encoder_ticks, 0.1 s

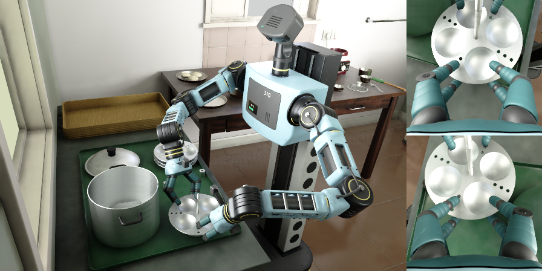R joints 66 5 -69 73 -100 69 -124, 494 143 66, -2 57 -82, 100 4 0, 50, tips 19 -33 131, 19 33 131, -19 32 132, -19 -33 131. L joints 27 62 -22 96 -82 84 -153, 476 292 65, 9 -57 -82, -99 -17 1, 50, tips 19 33 131, 19 -33 131, -19 -32 131, -19 33 131. Torso joints 588. Base. Camera 848 902 767, -41 -77 -49, -89 45 4
2796,2108,1266,2875,905,2837,643,50,19,-33,131,19,33,131,-19,32,132,-19,-33,131,2354,2756,1799,3143,1110,3004,306,50,19,33,131,19,-33,131,-19,-32,131,-19,33,131,588,0,0,2048

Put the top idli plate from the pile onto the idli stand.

2785,2096,1257,2847,899,2819,624,50,19,-33,131,19,34,131,-19,33,131,-19,-32,131,2350,2745,1789,3121,1098,2994,285,50,19,33,130,19,-34,131,-19,-33,131,-19,33,131,588,0,0,2048
